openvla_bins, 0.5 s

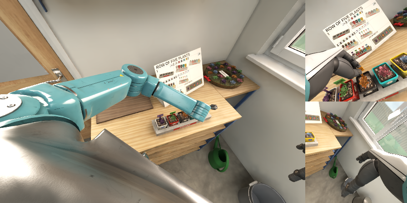R 429 177 321, 0 62 79, 77 -50 40, 96, tips 15 -12 123, 21 106 124, 4 106 125. L 186 41 649, 18 47 87, 40 77 -50, 0, tips 15 -40 124, 22 -51 125, 4 -53 125. Base. Head 32 52. Camera 655, 0 -62 -78

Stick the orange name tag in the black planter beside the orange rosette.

128 128 128 128 128 128 255 128 128 128 128 128 128 128 128 128 128 128 128 128 128 128 11 126 140 131 129 119 131 128 122 129 128 128 128 128 128
